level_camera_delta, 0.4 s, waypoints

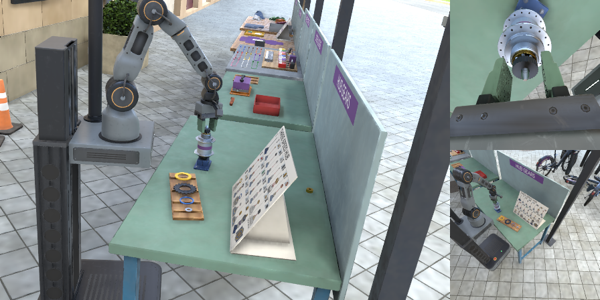R -5 604 1708, -1 100 0, -83 -1 -56, 41. Base. Camera 1617, 4 37 93, 99 -11 0

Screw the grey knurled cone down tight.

R499500500499500500460 B500500500
